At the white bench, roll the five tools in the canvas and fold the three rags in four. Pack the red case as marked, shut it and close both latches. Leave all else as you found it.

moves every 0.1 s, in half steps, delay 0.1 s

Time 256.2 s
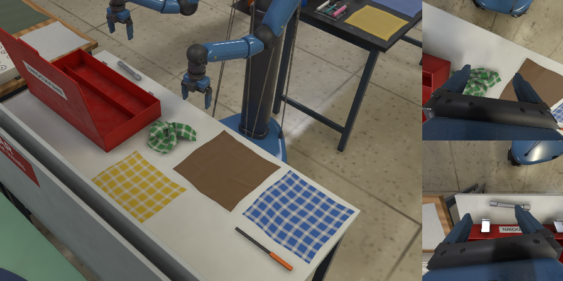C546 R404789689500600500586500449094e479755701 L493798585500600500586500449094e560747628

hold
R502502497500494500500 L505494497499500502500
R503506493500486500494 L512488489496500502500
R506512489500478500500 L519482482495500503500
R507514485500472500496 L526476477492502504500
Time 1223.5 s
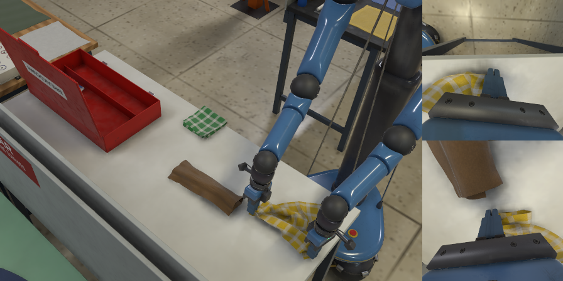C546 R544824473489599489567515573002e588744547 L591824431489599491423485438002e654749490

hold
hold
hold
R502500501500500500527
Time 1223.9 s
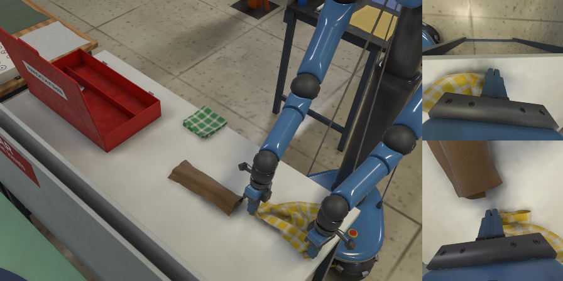C546 R544823473489599489567515573002e588744547 L591824431489599491423485438002e654749491

L500498500
hold
hold
hold
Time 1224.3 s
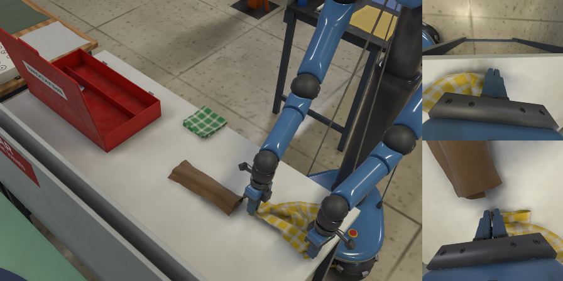C546 R544823473489599489567515573016e588744547 L591823431489599491423485438002e654749490

hold
hold
hold
R500498500498500499500
R502496501498500499503
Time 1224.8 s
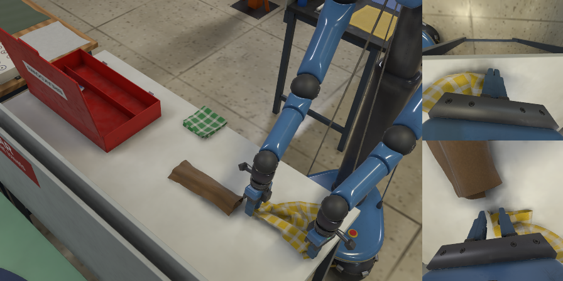C546 R544823473490599489567515573029e588744547 L591823431489599491423485438002e654749490

R502484504
R503470505501500498507
R508458506
R518454509501504498500
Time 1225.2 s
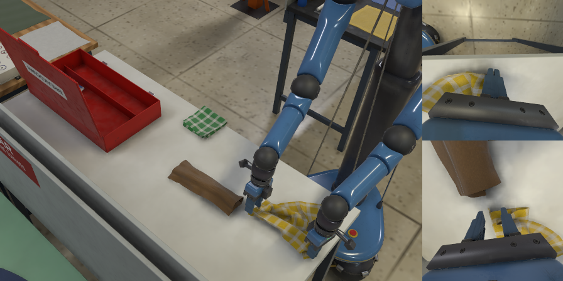C546 R545819474490599489567515573036e589746549 L591823431489599491423485438002e654749490

R537466517501510498500
R552480518501516498503
R558488521502518497500
R558488521502518497500
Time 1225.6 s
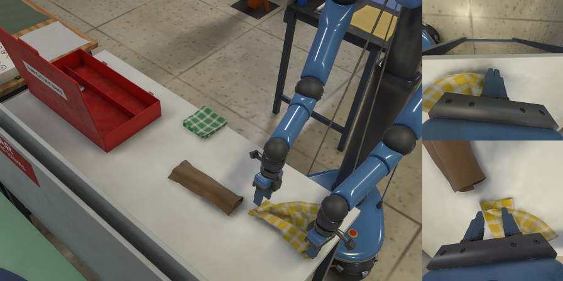C546 R554812477491599490573513567039e594753554 L591823431489599491423485438002e654749490

R558486521502518497500
R558486521502520497500
R559488519502520497500
R559492516502518497503
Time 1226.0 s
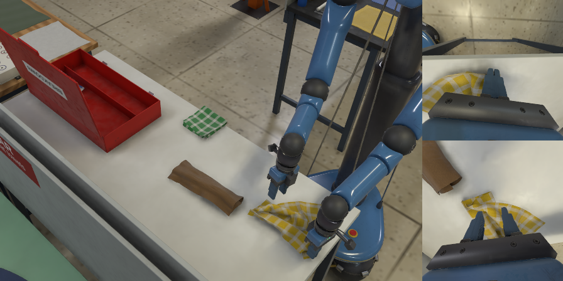C546 R567809482492599493583511555039e601758559 L591823431489599491423485438002e654749490

R561500507502520497500
R562508499502522494500
R562512496502522494500
R561514495502522494500
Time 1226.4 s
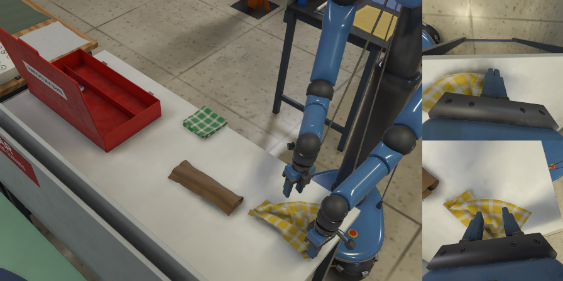C546 R580810483494600496591507541042e606761562 L591823431489599491423485438002e654749490

R561512495502524494500
R562512496502524494500
R559510496502520494500
R554510497502518494500
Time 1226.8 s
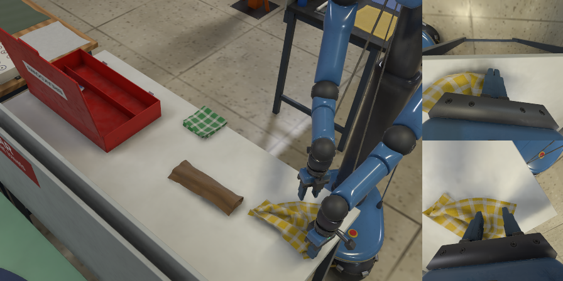C546 R594813482497600499597503525042e611761561 L591823431489599491423485438002e654749490

R542508495501516496500
R532506495500512497500
R517502498500506497500
hold
